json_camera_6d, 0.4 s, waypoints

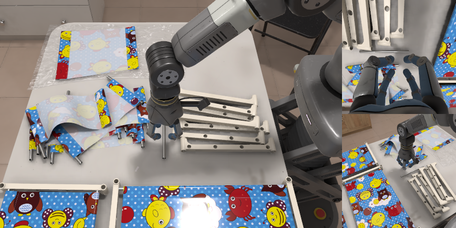R -16 39 754, -2 57 82, -70 58 -42, 32, tips 0 -23 123, 22 0 123, 0 22 123, -22 0 123. Camera 735, 1 -58 -82
{"arm": {"position": [-0.016, 0.039, 0.754], "rotation": [0.714, 0.579, -0.394, -0.700, 0.578, -0.419], "gripper": 0.032, "thumb": [0.000, -0.023, 0.123], "index": [0.022, 0.000, 0.123], "middle": [0.000, 0.022, 0.123], "ring": [-0.022, 0.000, 0.123]}}

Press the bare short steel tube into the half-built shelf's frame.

{"arm": {"position": [-0.018, 0.065, 0.790], "rotation": [0.720, 0.574, -0.391, -0.694, 0.584, -0.420], "gripper": 0.032, "thumb": [0.000, -0.023, 0.123], "index": [0.023, 0.000, 0.124], "middle": [0.000, 0.023, 0.124], "ring": [-0.023, 0.000, 0.123]}}
